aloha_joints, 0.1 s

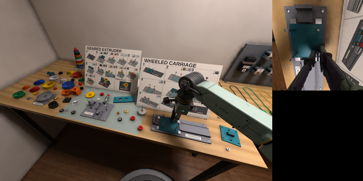R joints 77 96 -81 123 -80 94 -44, 612 -104 34, 0 0 -100, 100 0 0, 11. Torso joints 604. Base. Camera 238 21 522, 73 18 -65, 24 -97 0
[1.350, 1.681, -1.414, 2.146, -1.393, 1.635, -0.760, 0.09, 0.604, 0.000, 0.000, 0.000]

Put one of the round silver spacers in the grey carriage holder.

[1.350, 1.681, -1.416, 2.146, -1.395, 1.635, -0.760, 0.06, 0.604, 0.000, 0.000, 0.000]
